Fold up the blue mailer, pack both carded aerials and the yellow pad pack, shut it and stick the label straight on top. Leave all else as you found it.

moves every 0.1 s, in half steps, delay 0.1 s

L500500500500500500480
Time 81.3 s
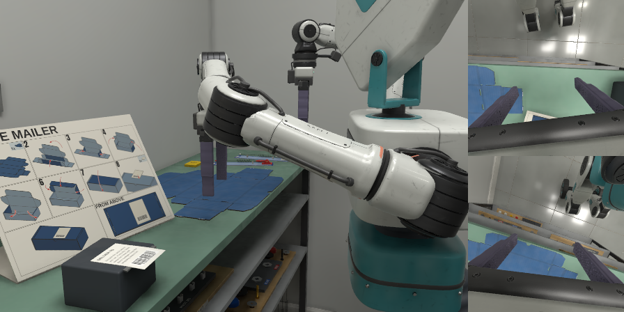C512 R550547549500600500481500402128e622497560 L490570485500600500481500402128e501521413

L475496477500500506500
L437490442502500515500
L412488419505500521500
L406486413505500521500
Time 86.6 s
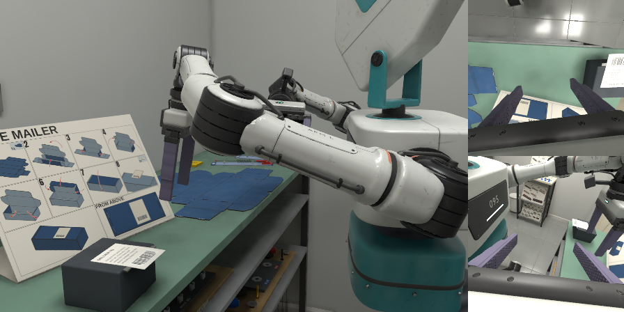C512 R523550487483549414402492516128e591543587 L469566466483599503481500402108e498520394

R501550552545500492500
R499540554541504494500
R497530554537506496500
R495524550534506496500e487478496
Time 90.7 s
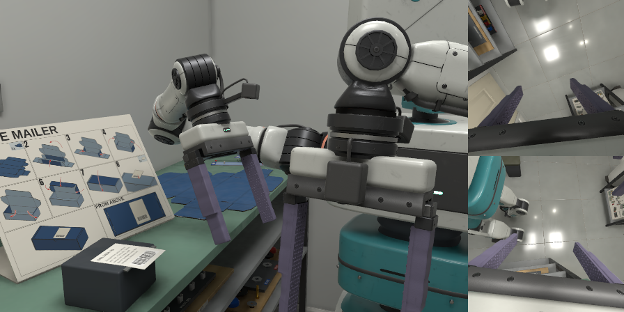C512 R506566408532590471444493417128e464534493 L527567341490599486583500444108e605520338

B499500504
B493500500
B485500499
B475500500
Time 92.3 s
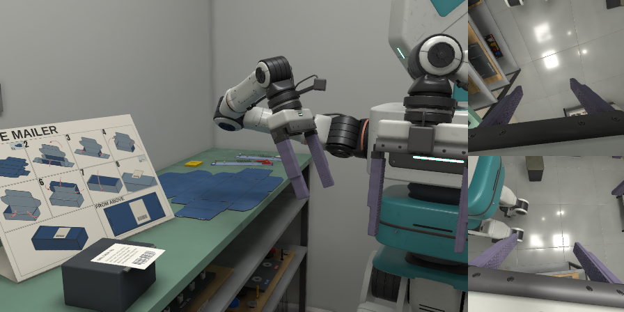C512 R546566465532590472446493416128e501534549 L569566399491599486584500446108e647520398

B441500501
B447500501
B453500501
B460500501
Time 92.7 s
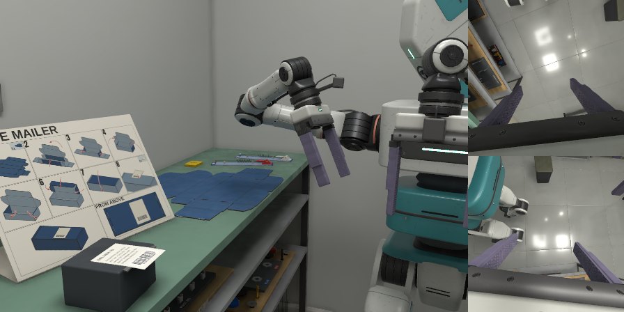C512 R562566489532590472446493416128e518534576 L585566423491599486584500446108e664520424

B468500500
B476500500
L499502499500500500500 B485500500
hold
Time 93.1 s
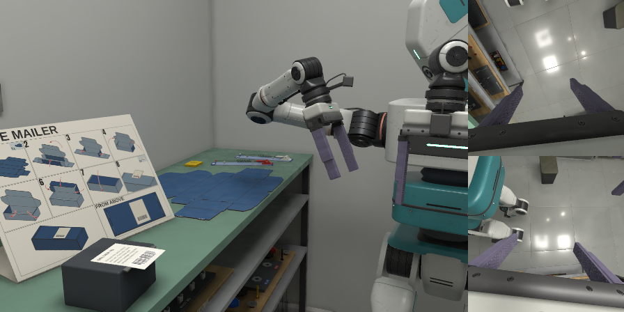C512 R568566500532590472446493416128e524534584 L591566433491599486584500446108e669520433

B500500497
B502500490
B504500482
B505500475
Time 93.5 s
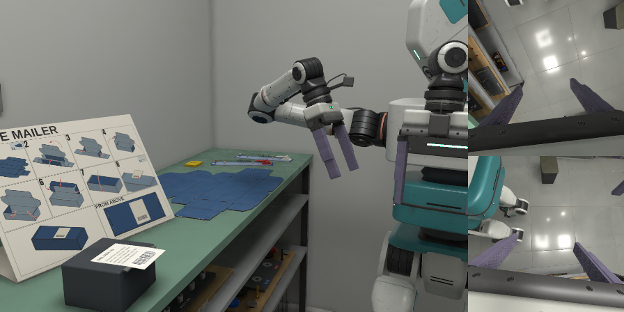C512 R568566502532590471444493417128e525534588 L590567435490598486583500444108e667520433

L497500500 B507500468
R499500501 B508499461
B510499455
B511499449
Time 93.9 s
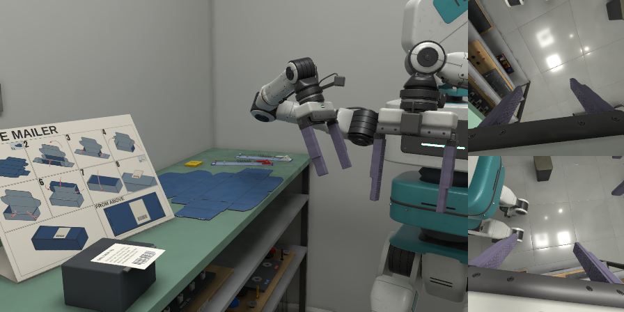C512 R563566508529590469437493422128e528534596 L578566439489599487578500437108e656520430

B512500443
L499500501 B514500437
L499500501 B515499433
B516499429
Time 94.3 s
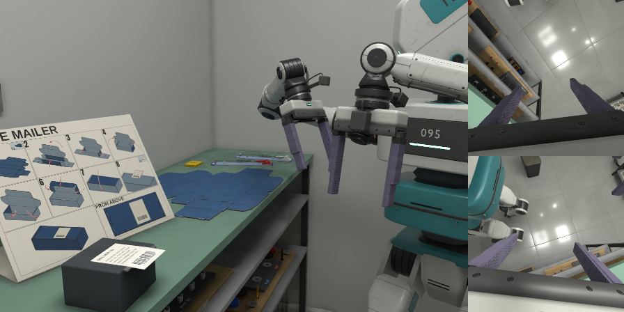C512 R555566520523590464425493434128e536534614 L558566450487599489566500425108e633520428

R500500503 B516499425
B517499422
B517498421
L499500501 B518498419
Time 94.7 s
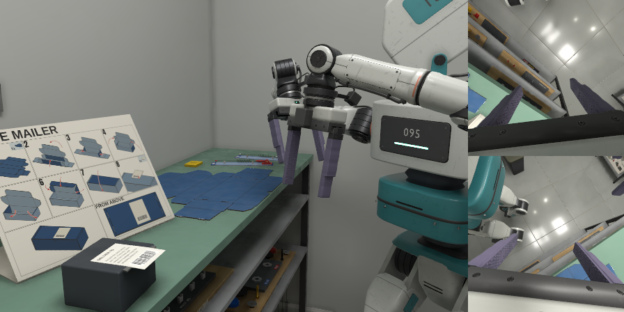C512 R547566541513590459410493456128e555534638 L532566472485599492544500410108e595520432

B518499418
B518499418
B518499419
B518498420
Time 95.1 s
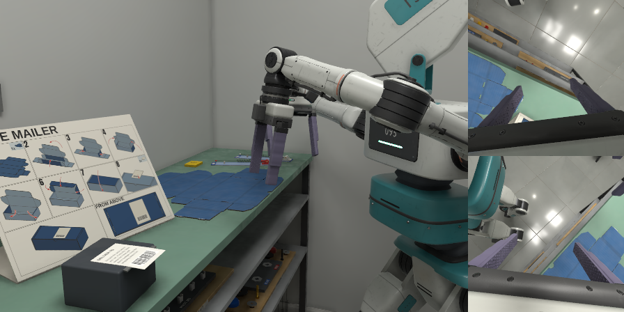C512 R545566562502590457402493480128e577534654 L513566499483599496520500402108e564520445

B517498422
B516499425
B515499428
B515499432
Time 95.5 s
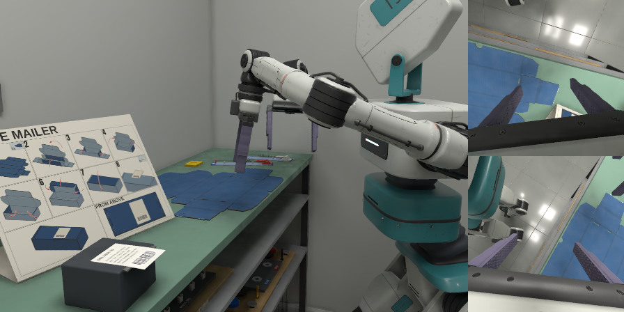C512 R547566580493590458400493501128e595534662 L503567525483599500499500400108e544520459

L500500500 B514499436
B513500441
B512500447
R499500499 B510500453
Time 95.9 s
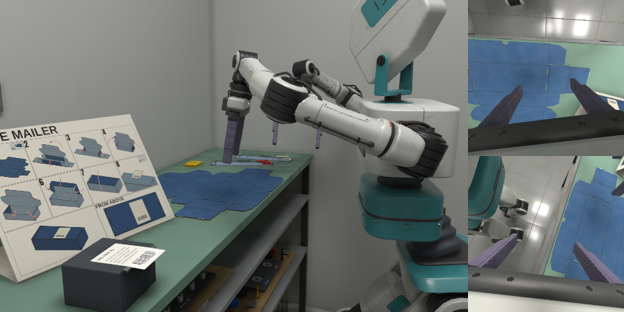C512 R552566596485590460402493521128e616534667 L498567551483599503479500402108e526520478

L499500499 B509499459
B508499466
B506500474
L500500497 B504500481
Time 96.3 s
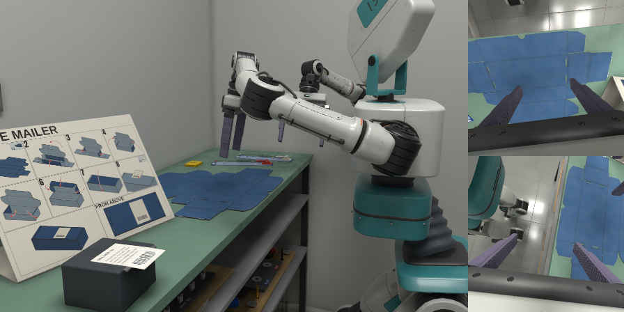C512 R558566606480590462406493534128e631534668 L498566569484599506466500406108e515520494

R500500497 B502500488
hold
hold
hold
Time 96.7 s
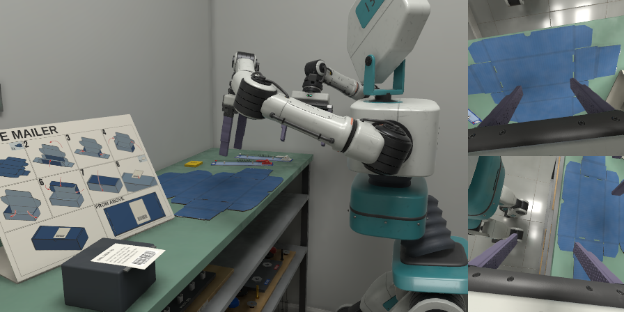C512 R559567608479590463407493537128e634534668 L499566573484599506463500407108e513520496

hold
hold
R502536480481498512460 L483544528
R504572460463496523460 L467588554500502500500
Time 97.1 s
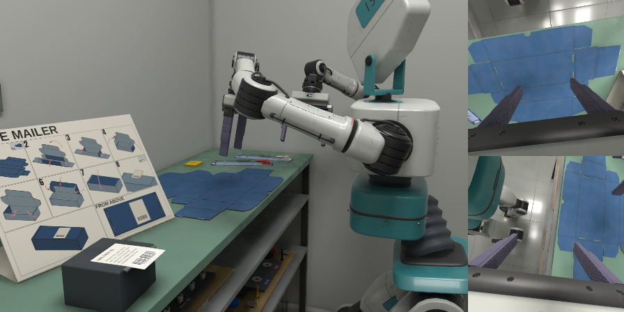C512 R559567607478589461407492536128e633534668 L498567573484598507463500407108e513520496

R501582452461498524460 L462606565
R496570448470498521500 L463596558
R497542465482500513460 L476560535
R500514489493500505460 L491520513
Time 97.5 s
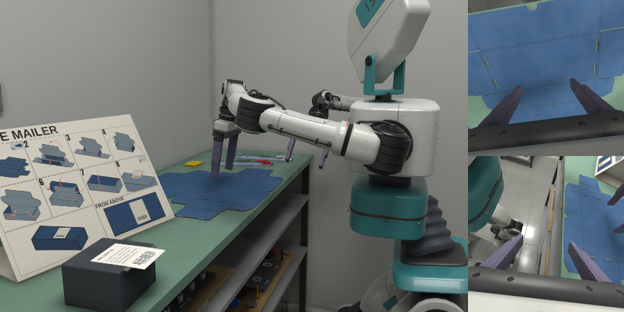C512 R559584597466573440408487537092e650546666 L491588585485599506463500407108e514530507

R501502499499500501460
R500500500500500500460
R500500500500500500460
R500500500500500500475
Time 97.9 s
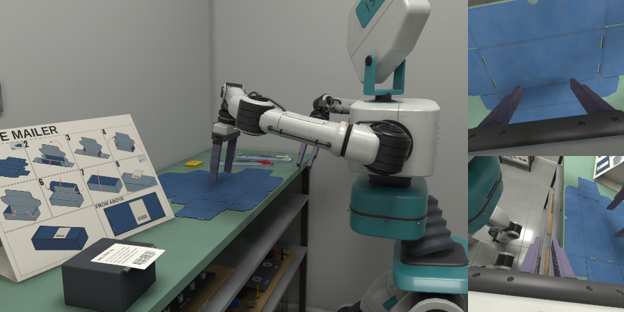C512 R559584596464571439408486537015e652547666 L490589586484599506462500407108e514532508

L500500500
hold
hold
R503510500496498504500 L503526506
R507520498493498510500 L505550510
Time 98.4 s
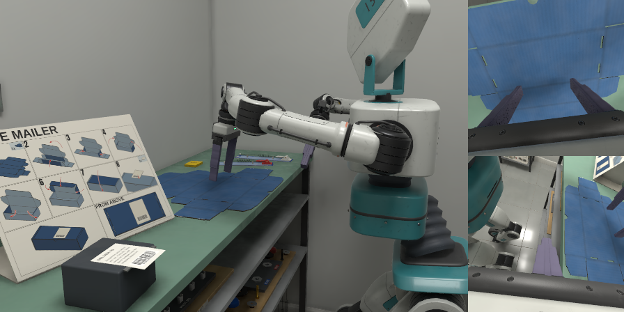C512 R559585596464570438408485537000e653547665 L490591587484598507463500407108e514533509

R508524500492498514500 L505548507
R510522501492498514500 L501532501
R510522501492498512500 L500520500
R508522500492498512500 L503516500
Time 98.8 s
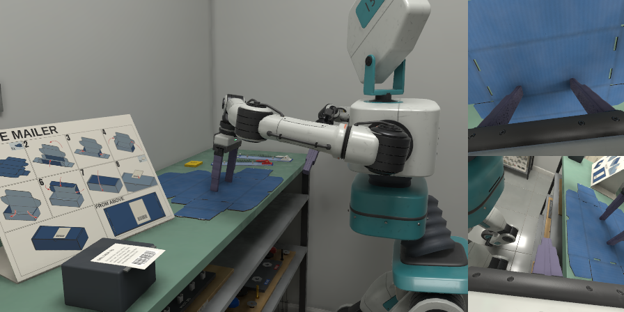C512 R561590596458562434410478537000e662550662 L491598588484598507462500407108e513536509

R507522501492498512500 L517518502
R507522501492498512500 L533518506
R504514501496498507500 L546518507
L547518505
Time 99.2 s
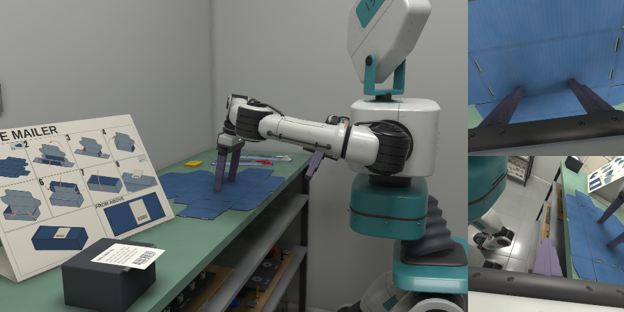C512 R563594596454555430411473537000e666551659 L494598588482598507463500407108e513536509

L547518505
L548518507
L550518508
L546518507
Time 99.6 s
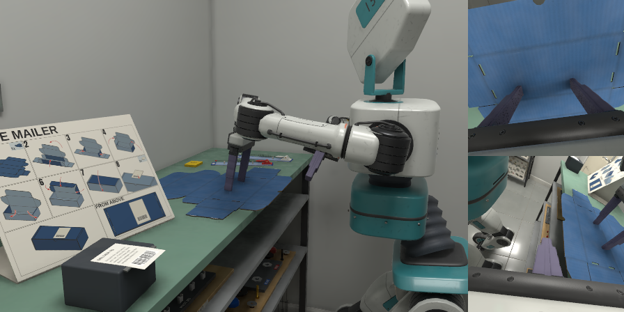C512 R563594596454555430411472536000e667551659 L502598589483598507463500407107e513535509

L534518504
hold
hold
hold
R482532499503498511500
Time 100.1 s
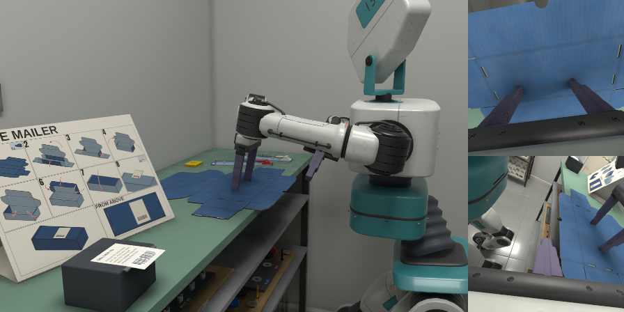C512 R563594596455555430411472536000e667551659 L507598590483598507463500407108e514535510

R463562499506498520500
R449568508505500515500
R446552518503500506500
R468502514
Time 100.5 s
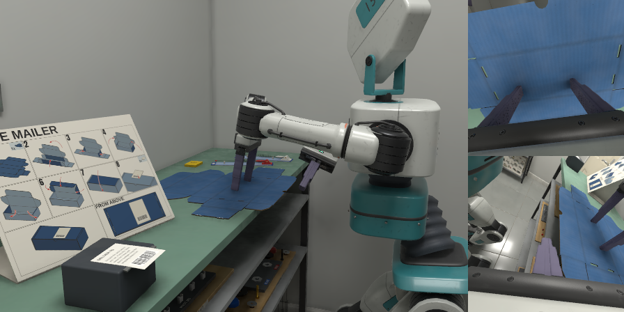C512 R555606597450553431414462534000e656550664 L507598590483598507463500407108e514535510

R492452506
R497434503
R489440506
R479446508
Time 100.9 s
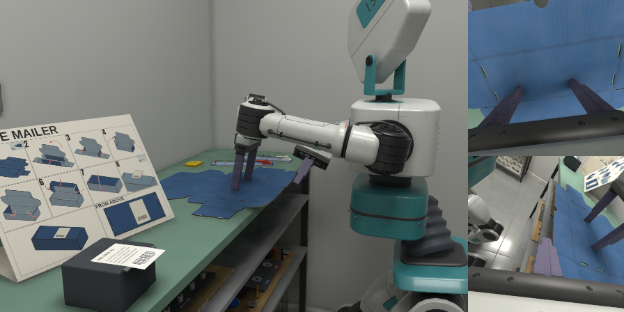C512 R552597598450554432413463534000e657549664 L507598590483598507463500407108e514535510

R471452511
R461458513
R455464516
R455472516
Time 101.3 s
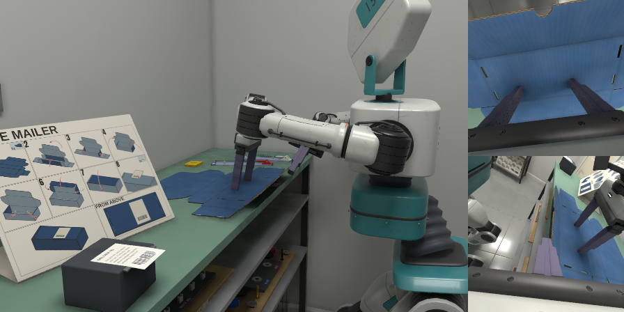C512 R548589600451554432413463533000e653549665 L507598590483598507463500407108e514535510

R455480516
R455484516
R454488517e463484507 Le500508503
R454494517
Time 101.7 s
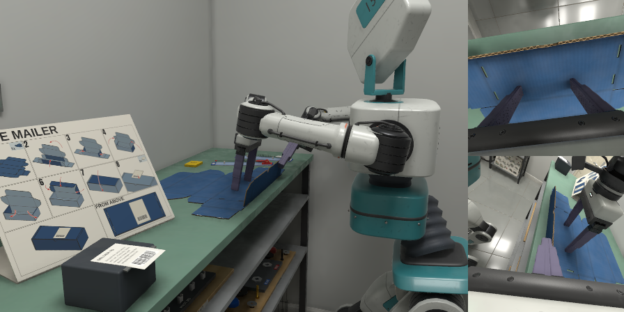C512 R539585603451554431413463533000e645547667 L507598590483598507463500407108e514535510

R454498517
R454508517
R457512517
R472508512
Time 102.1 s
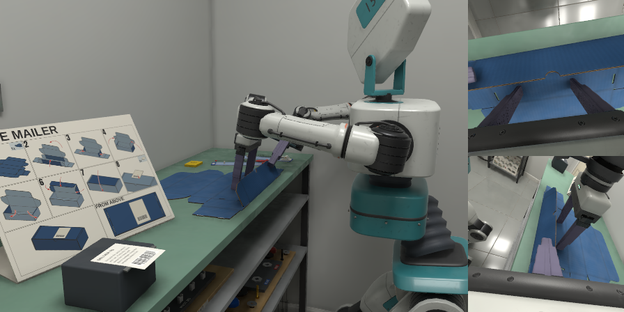C512 R530586606451554431413464533000e635544669 L507598590483598507463500407108e514535510

R489500506
R514484497
R537468493500504500540
R545448504495508487540
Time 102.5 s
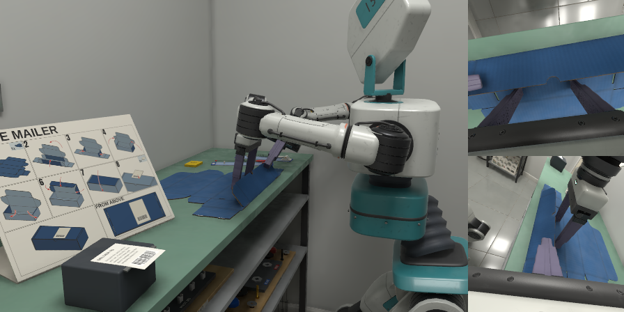C512 R530585606451554431413463533000e636544669 L507598590483598507463500407108e514535510

R542436525488512472540 L506514500
R519444550481516458540 L506498500
R490458573478520447540 L507476498501494499460
R464476581476520443540 L504438490514458499460
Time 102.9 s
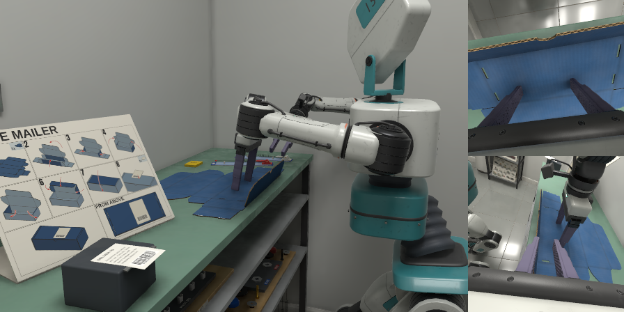C512 R537572614457557430412488545050e639542668 L508597590484598506463500407108e514534510

R448492577475520442540e407464501 L508414480525420499460
R440514565475522439540e395464493 L522414479528404499460
R437528551476524440529e388480486 L540430483528402499467
R438540535478522441500e384498478 L559454486528404499500
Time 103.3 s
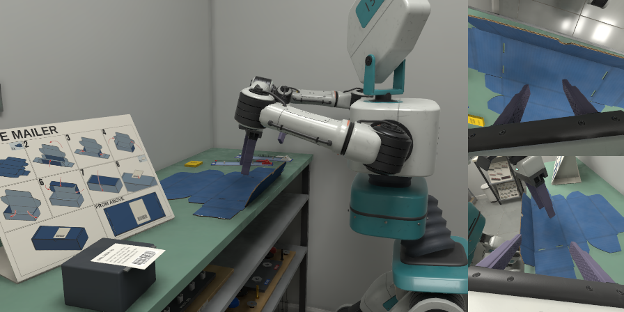C512 R528571628470559425422530555119e622537668 L510582586479597513512515402068e514526504

R441546522478522444500e388506471 L573472489528406499500
R459534512486516462500e424510476 L581496485528410499500
L588516481525412499500
L571518482520434499500
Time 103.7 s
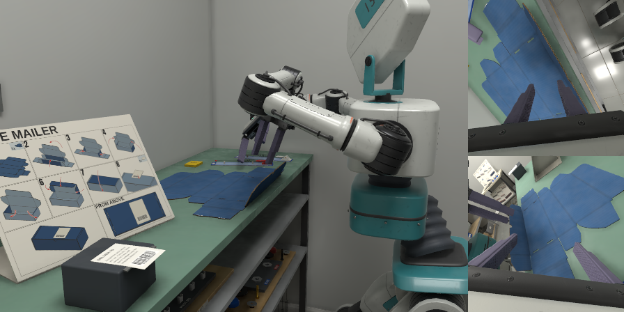C512 R516579634481556419448564556128e600537663 L525575583469594516571534439052e517518504

L534510490510468498500
hold
hold
hold
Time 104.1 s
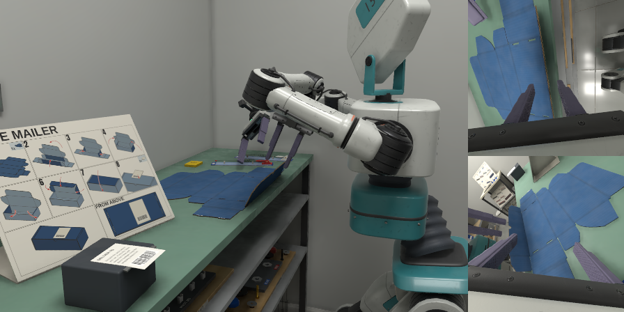C512 R516579634481556419449565557128e600537663 L534578580465593514586538466052e519516507

L493526507500500500492
L485550513500498500500
L481556512
L483548509500500500460
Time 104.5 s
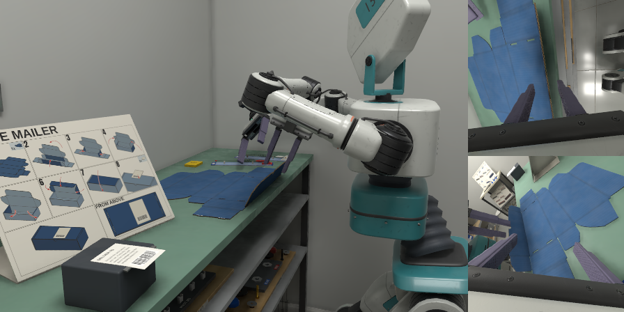C512 R516579634481556419449565557128e600537663 L532585582465593514587537467044e517520509

L489530503500500500460
L497510500500500500477
hold
L500498500
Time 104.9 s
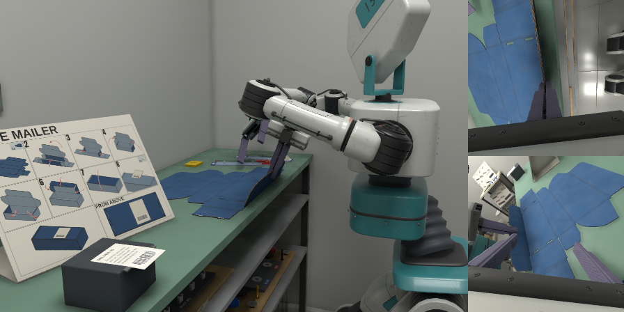C512 R516579634481556419449565557128e600537663 L530589583465593514587538467003e517522509

L500480500
L500458500
R503500500 L503438500
R504502498 L506428500
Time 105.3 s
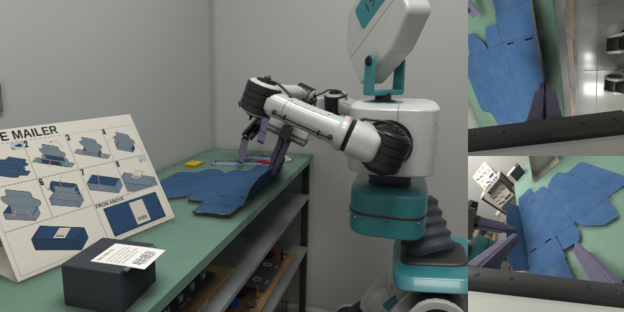C512 R516579634481556419449565557128e600537663 L530585583465593513587537467002e517520508

R504502498500498500500 L508426500
R506500500 L510430501
R507500498 L508444500
R504502493 L506462500
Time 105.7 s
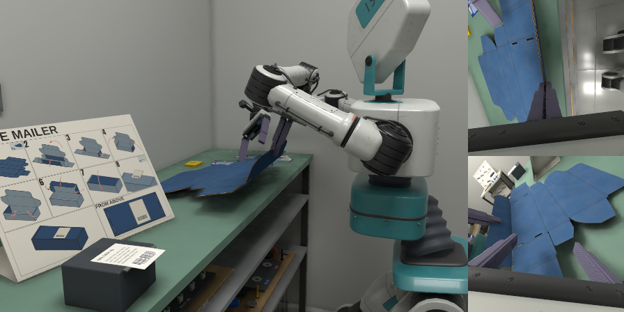C512 R517580633482556419449565557128e601538664 L532568583465593513587537467002e521512508

R490506472 L503482500
R478510450
R472510436 L500500500
R470508432 L500502500
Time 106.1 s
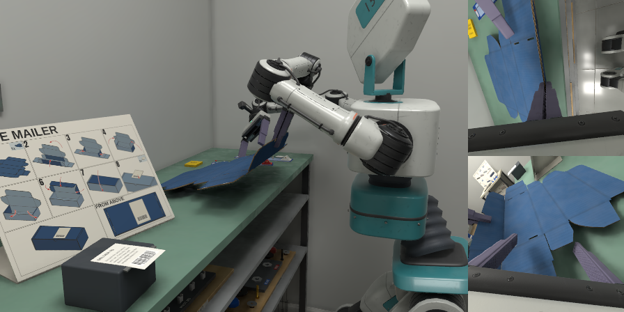C512 R515581627482556419449565557128e600538663 L533564583465593513587537467002e522511508

R475508436500500500500 L500520500
R481504441 L500542503
R490500461 L497562506
L497574506
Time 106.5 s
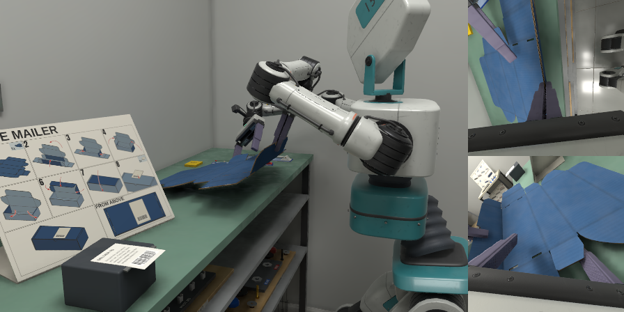C512 R509583613482556420449564557128e596538662 L533570583465593512587537468003e520514509

L500576503
L503572500
L503556500
L503536500499502499540
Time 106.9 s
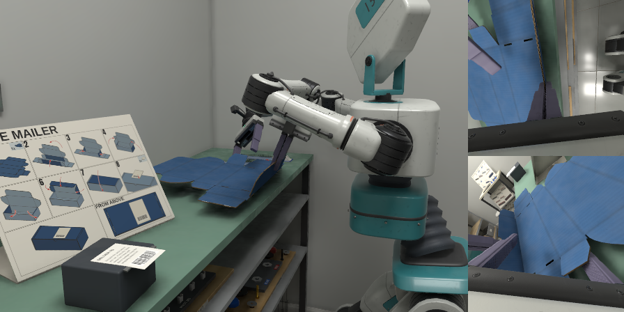C512 R509583612482556419449565556128e596538662 L533586583464592514587538468003e518521510

L503518500499502499540
L501506499499502499540
L501502499497502500540
L500502500496502499540
